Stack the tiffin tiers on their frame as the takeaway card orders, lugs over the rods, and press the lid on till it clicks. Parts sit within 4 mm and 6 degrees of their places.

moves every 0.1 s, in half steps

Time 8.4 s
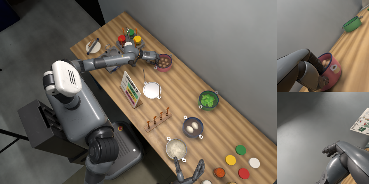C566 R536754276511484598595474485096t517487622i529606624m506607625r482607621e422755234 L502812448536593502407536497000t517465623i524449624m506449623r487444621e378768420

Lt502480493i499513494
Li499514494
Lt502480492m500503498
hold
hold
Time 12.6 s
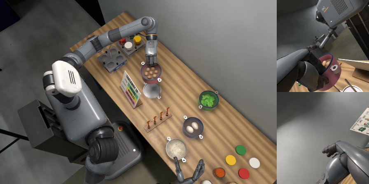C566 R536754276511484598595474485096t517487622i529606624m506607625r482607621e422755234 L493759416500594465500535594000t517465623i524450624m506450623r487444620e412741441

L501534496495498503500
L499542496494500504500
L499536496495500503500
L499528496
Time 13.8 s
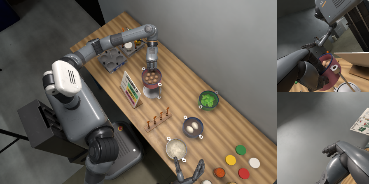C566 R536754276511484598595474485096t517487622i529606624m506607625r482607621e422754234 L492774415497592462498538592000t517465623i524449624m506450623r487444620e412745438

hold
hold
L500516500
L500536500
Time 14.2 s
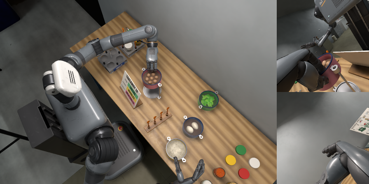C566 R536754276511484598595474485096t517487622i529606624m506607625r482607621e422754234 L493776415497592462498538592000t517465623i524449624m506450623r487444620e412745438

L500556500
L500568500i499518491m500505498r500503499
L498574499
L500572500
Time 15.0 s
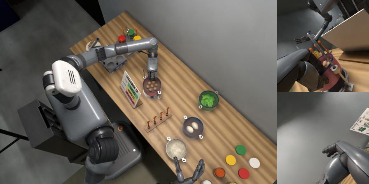C566 R536754276511484598595474485096t517487622i529606624m506607625r482607621e422754234 L493802415497592461498539592000t517465623i524450624m506450623r487444621e415752431

L498534499
L500528500502500501500t503482494i499513494m500503498
L500520500t501494498i500505498m500501499r500501500
L500512500t500501500i500499500m500499500r500499500
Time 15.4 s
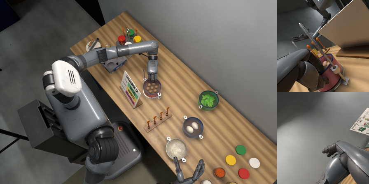C566 R536754276511484598595474485096t517487622i529606624m506607625r482607621e422754234 L493809415497592462498538592000t517466623i524449625m506450623r487443621e417753430

Lt500501500i500499500m500499500r500498500
Lt500501500i500498500m500498500r500498500
Lt500502500i500498500m500497500r500497500
L499496502t500505500i501493500m500492501r499494500
L499494502t500511500i501488500m500486501r499492500
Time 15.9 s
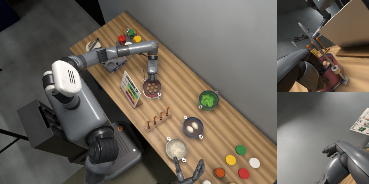C566 R536754276511484598595474485096t517487622i529606624m506607625r482607621e422754234 L493809415497592461498539592007t517469623i524446625m506445623r486439621e417753429

Lt500508500i501486500r499492500
L500498500t500503500m500491500
Lt500498500
hold
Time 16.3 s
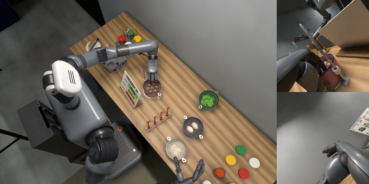C566 R536754276511484598595474485096t517487622i529606624m506607625r482607621e422754234 L493809416497592461498538592027t517475623i525432625m506432624r486432621e417753430

hold
R500498500t500502501i500498501m500497500r500497500 L500482500
R500496500t500508502i499492501m500492500r501492500 L500462500
Rt500511501i499489501m500488500r501488500 L499438502e482486521
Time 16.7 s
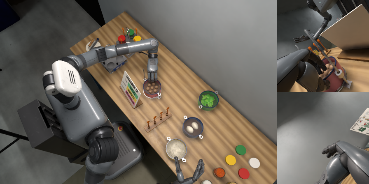C566 R536754276511484598595474485092t517492623i528600625m506602625r483601621e422754234 L493803416497592461498538592026t517474623i525432625m506432624r485431621e416753431

Rt500511501i499488500m500488500r501489500 L499420502e481480525
Rt500512500i499489500m500488500r501488500 L498404506498492499500e472480527
Rt500512500i499488500m500488500r501488500 L498400512498484499500
Rt500512500i499488500m500488500r501488500 L498402525497476501500
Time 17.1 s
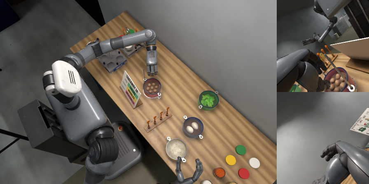C566 R536754276511484598595474485062t517507624i527585625m506586625r484586621e422754234 L493783417500592461491539592026t517474623i525432625m506432624r485431621e410749436

Rt500511500i499488500m500488500r501488500 L498408537496472501500
Rt500511500i499488500m500488500r501488500 L499420554496472499500
Rt500510500i499488500m500488500r501488500 L499434567498474499500
Rt500509500i500495500m500495500r500495500 L499446565498478499500
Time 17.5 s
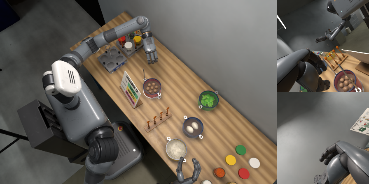C566 R536754276511484598595474485035t517519624i526571625m506572625r485571621e422754234 L492767430509592461473540588026t517474623i525432625m506432624r485431621e404744441

Rt500504500i500496500m500495500r500495500 L500456557498482499500
Rt500503500 L499472540498490499500
Rt500500499m500499500 L499484527
Rt500506499i500496499m500498499 L502494513
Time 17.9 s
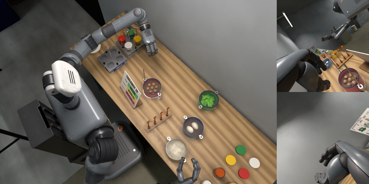C566 R536754276511484598595474485029t517523623i525568625m506569625r486568621e422754234 L492761437512591460468541585026t517474623i525432625m506432624r485431621e403741443

Rt500502500i500499500m500499500 L501498504
Rt500503500i500498500
Rt500507499i500496500m500497500
Rt499500500i500501500m500500501
R499500504495500496500t500498500m500501500
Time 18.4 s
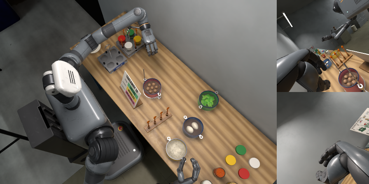C566 R536754276511484598595474485020t517529623i525565624m506567625r486568621e422754234 L493761437512591460468541585026t517474623i525432625m506432624r485431621e403740443

R494502513485498487500t500496501
R488504523473496474500e504510506
R482512534460494463500e508516509
R478522541447492451500e511516510 Le497494503
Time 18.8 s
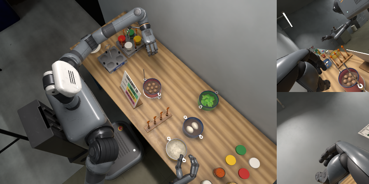C566 R534755280508497600591460491026t517525624i525568625m506568625r486568621e423756235 L493761437511591460468541585026t517474623i525432625m506432624r485431621e403741443

R475534542436488441500e515518511
R474552540429484434500e518520515
R476566534426480431500e520522515
R481578525424476430500e523520514
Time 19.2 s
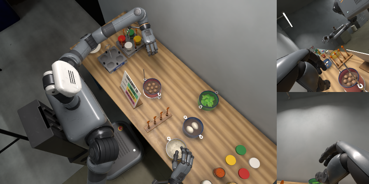C566 R528767289509546588559426533026t517525624i525568625m506568625r486568621e426760238 L493761437512591460468541585026t517474623i525432625m506432624r485431621e403740444

R487586515425472433500e523520514
R491588501430470439500e523518514
R496584488437470449500e521516513
R497574482444470458500e517514512
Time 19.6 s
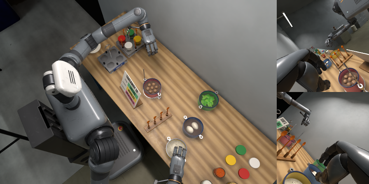C566 R526787289522578558515438577026t517525624i525568625m506568625r486568621e430764241 L493761438512591460468541585026t517474623i525432625m506432624r485431621e403740444

R499560478454474468500e515512511
R500546481465480478500e512508508
R501530485477486486500e507506504
R498514493488492492500
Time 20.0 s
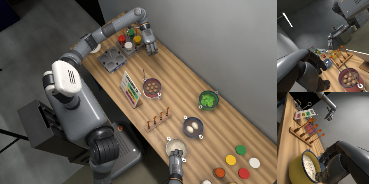C566 R526797285530586541493459591026t517525624i525568625m506568625r486568621e432767243 L493761438512591460468541585026t517474623i525432625m506432624r485431621e403740444

R499504497 L500500500
hold
hold
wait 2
R500510500
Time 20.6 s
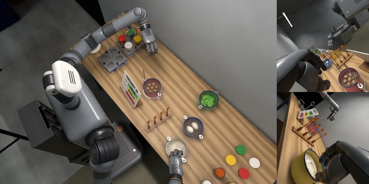C566 R526798284531587539490462592026t517525624i525568625m506568625r486568621e432767243 L493761438512591460468541585026t517474623i525432625m506432624r485431621e403740444

R501520498501500503500
R501524498
R501524498
R501524498
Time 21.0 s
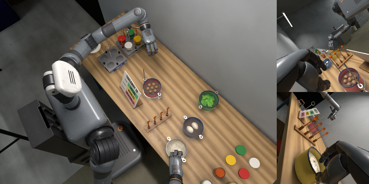C566 R526802284530587539491462592026t517525624i525568625m506568625r486568621e433767244 L493761437512591460468541585026t517474623i525432625m506432624r485431621e403740444

R500524500
R500526500
R500524500t500504500i500497500m500497500r500497500
R500522500t500506500i500495500m500495500r500495500
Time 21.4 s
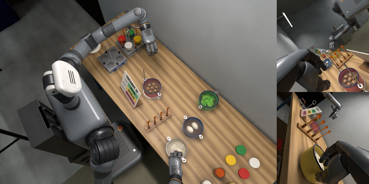C566 R526808284530587539491462592026t517525624i525568625m506568625r486568621e433768245 L493761438512591460468541585026t517474623i525432625m506432624r485431621e403740444

R499518502t500506500m500495500r500494500
R500512500t500505500i500495500m500495500r501494500
Rt500505500i500495500m500495500r501494500
R500502500t500505500i500495500m500495500r501494500
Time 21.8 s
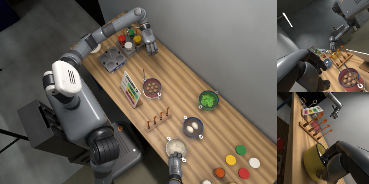C566 R526811284530587539491462592013t517532624i525561625m506562625r486560621e434768245 L493761438512591460468541585026t517474623i525432625m506432624r485431621e403740444

Rt500500499i499495500m500495500r501494500
R499502502t500499500i499495500m500495500r500499499
Ri499494500m500495500
R500504500i499494500m500495500
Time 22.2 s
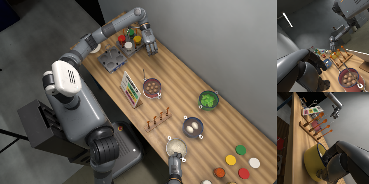C566 R526812284530587539491462592007t517532624i524555625m506555625r486558621e433768245 L493761438512591460468541585026t517474623i525432625m506432624r485431621e403740444

Rt501507498i500497498m500499499r500499500
Rt502518494i499492496m500497498r500498499
Rt503527489i499487493m500495496r500497499
Ri499489495r500495498
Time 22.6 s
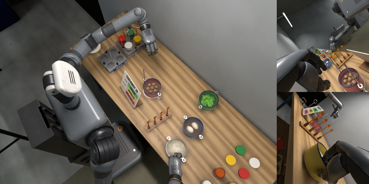C566 R526812284530587539491462592000t517535623i524552624m506552623r486559621e433768246 L493761437512591460468541585026t517474623i525432625m506432624r485431621e403740444

R500500500t502518494i499492497m500497499r500495498
Rt503520492i499491496m500496498
Rt503523491i499489495m500495498r500494498
R500496500t503525489i499487494m500494497
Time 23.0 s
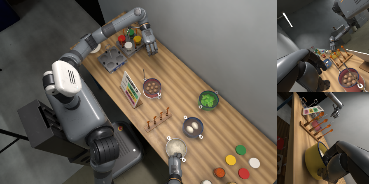C566 R526812284530587539491462592000t517536623i524552623m506552623r486559621e433768245 L493761438512591460468541585026t517474623i525432625m506432624r485431621e403740444

R500482500498500499500t502519493i499491496m500497498r500496498
R499462502t503520492m500496498r500495498e497496497
R499436508497500501500t503523491i499489496e496492492
R499414516497502501500t503525489i499488495m500495497e497488484
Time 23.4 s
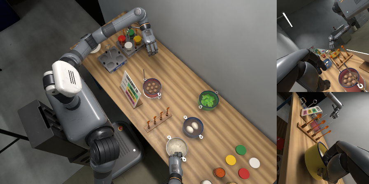C566 R526805285530588537491464593000t517536623i524552624m506552623r486559621e433767244 L493761437511591460468541585026t517474623i525432625m506432624r485431621e403740444

R497402527e500488481
R495400540500500500500e507492485
R496404556e518496489
R496412568503496499500e527502494
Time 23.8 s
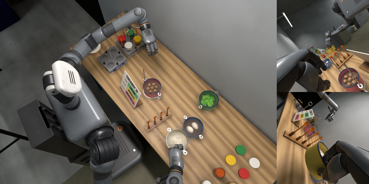C566 R526784293530589535492466594000t517536623i524552624m506552623r486558621e434765241 L493761437511591460468541585026t517474623i525432625m506432624r485431621e403740444

R494422580503494499500
R492432588502494501500
R492440592502494501500
R489444597504492499500
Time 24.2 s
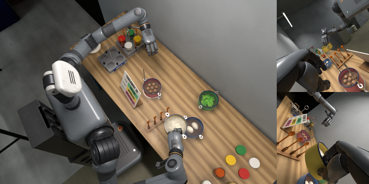C566 R524770311528589536488466593000t517537623i524552624m506552623r486558621e445766240 L493761437512591460468541585026t517474623i525432625m506432624r485431621e403740444

R485448601504492499500e563514519
R482452599503494499500e568512525
R477456600503494499500e568510529
R471458600503492499500e571508534
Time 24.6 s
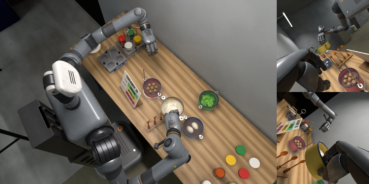C566 R521760333526589538483465592000t517537623i524552624m506552623r486558621e459768244 L493761438511591460468541585026t517474623i525432625m506432624r485431621e403740444

R466462601502492501500e571506541
R463466599502494501500e567506546
R457468597e561506552
R451472597
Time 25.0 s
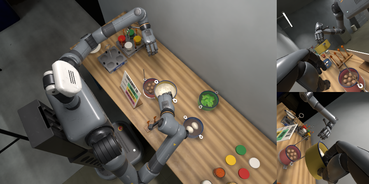C566 R514753352524589539479466592000t517537623i524552624m506552623r486558621e475769254 L493761438511591460468541585026t517474623i525432625m506432624r485431621e403740444

R447478596504498499500
R444482597
R446494592
R451508585
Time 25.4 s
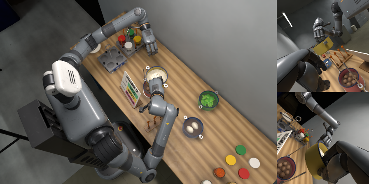C566 R502750375524588540478465591000t517537623i524552624m506552623r486558621e485770268 L493761438511591460468541585026t517474623i525432625m506432624r485431621e403740444

R461526567t504524490i499489495m500494497r500494497
R472536546
R484536524
R493528508
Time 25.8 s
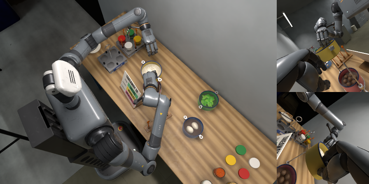C566 R495756386524588540478465591000t517536623i524552624m506552623r486558620e483772274 L493761438512591460468541585026t517474623i525432625m506432624r485431621e403740444

R497516501
hold
hold
hold
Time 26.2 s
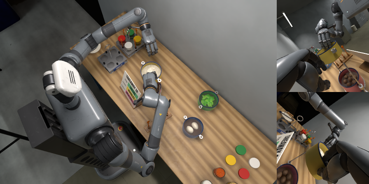C566 R495759386524588540478465591000t517536623i524552624m506551623r486557620e482773273 L493761438512591460468541585026t517474623i525432625m506432624r485431621e403740444

R503516499497498501500
R502536501495498503500
R502544501493498502500t503524490r500496499
R500540500494498500500
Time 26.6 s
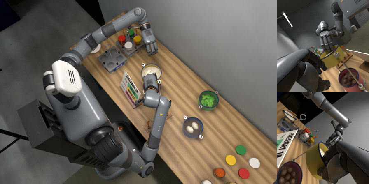C566 R495765386523590537477468592000t517537623i524552624m506551623r486557620e481773272 L493761438512591460468541585026t517474623i525432625m506432624r485431621e403740444

R500532500
R500522500
R498514499
R498510499
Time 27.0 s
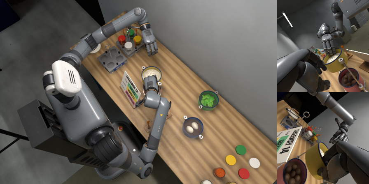C566 R495771386523591535477470592000t517537623i524552624m506552623r486558620e479773271 L493761438512591460468541585026t517474623i525432625m506432624r485431621e403740444

R498508499
R500510500
R501510498
R499510497
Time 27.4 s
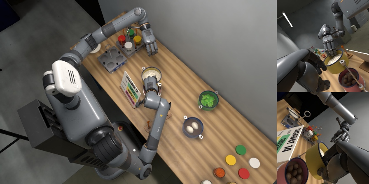C566 R495773386523591536477470592000t517537623i524552624m506552623r486558620e478774270 L493761438512591460468541585026t517474623i525432625m506432624r485431621e403740444

hold
hold
hold
hold
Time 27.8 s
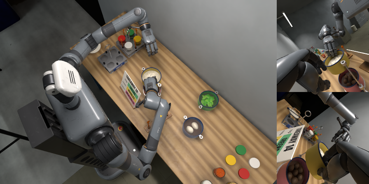C566 R495774386523591536477470592000t517537623i524552624m506552623r486558620e477774270 L493761438512591460468541585026t517474623i525432625m506432624r485431621e403740444

R500512500
R500528500
R499544497t502524490r500495498
R498550499
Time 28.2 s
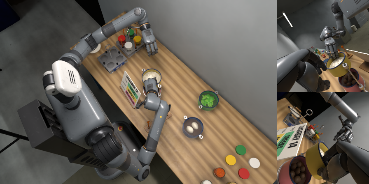C566 R495778386523591536477470592000t517537623i524552624m506552623r486558620e475774268 L493761438512591460468541585026t517474623i525432625m506432624r485431621e403740444

R498552499
R498546499
R498540499e495500490
R498534499e499498491
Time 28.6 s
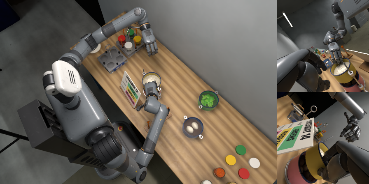C566 R495790386523591535477470592000t517537623i524552624m506552623r486558620e472775265 L493761438512591460468541585026t517474623i525432625m506432624r485431621e403740444

R501526498e496500494
R501524498500500500500t502518493i499492496m500496497r500496498e493500496
R498516499t501506498i500497499m500498499r500499499
R497508501t500499500i500501500m500501500r500501500
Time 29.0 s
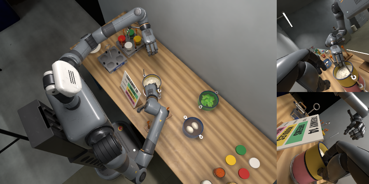C566 R495796386523591535477470593000t517536623i524552624m506552623r486558620e471775264 L493761438512591460468541585026t517474623i525432625m506432624r485431621e403740444

R498504499t500499500i500501500m500501500r500501500
R501500498t500499500i500502500m500502500r500502500
R501496498t500499500i500502500m500503500r500503500
Rt500495500i501508500m500508500r499506500
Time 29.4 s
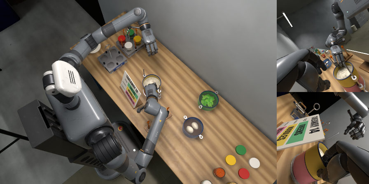C566 R495796386523591535477470592004t517534623i524555624m506554623r486560620e471775264 L493761438512591460468541585026t517474623i525432625m506432624r485431621e403740444

R501496498t500490500i501512500m500512501r499510501
R501496498t500492500i501511500m500511501r499508501
Rt500496500m500507501r500503501
Ri500503501m500504501
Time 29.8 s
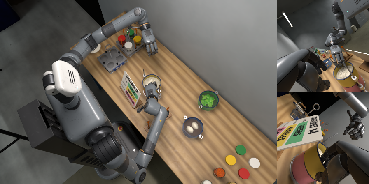C566 R495796386523591535477470592024t517526623i525566624m506566624r485569621e471775264 L493761438512591460468541585026t517474623i525432625m506432624r485431621e403740444

hold
hold
R500496500 L500496500
R500484500e500484500 L500484500e498484499
R500468500e500466500 L500468500e498466499
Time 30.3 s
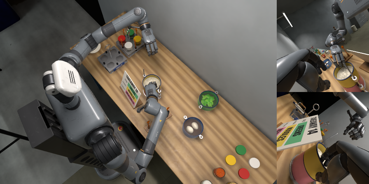C566 R495794386523591535477470593026t517526623i525568625m506568625r486568621e471774264 L493760438511591460468541585026t517474623i525432625m506432624r485431621e403739444

R498454499e500456500 L500454500e500456500
R498446499e502458501 L498446499e499456502
R500450500e502458501 L500450500e499458502
R500456500e500458500 L500458500e500458500
